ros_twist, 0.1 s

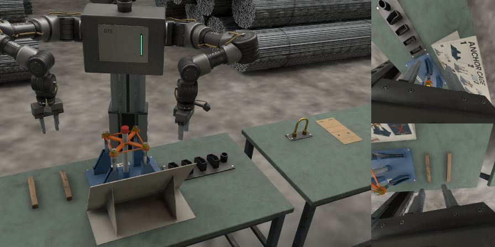R 428 -270 328, 0 0 -100, 51 -86 0, 42. L 426 267 327, -1 -1 -100, 94 -35 0, 60. Base. Camera 1771 155 1230, -84 7 -54, 5 100 7

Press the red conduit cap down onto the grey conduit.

right_twist: {linear: {x: 0.000, y: 0.000, z: 0.000}, angular: {x: 0.00, y: 0.00, z: 0.00}}
right_gripper: {position: 0.042}
left_twist: {linear: {x: -0.001, y: 0.006, z: 0.002}, angular: {x: 0.00, y: 0.00, z: 0.00}}
left_gripper: {position: 0.060}
cmd_vel: {linear: {x: 0.000, y: 0.000}, angular: {z: 0.00}}
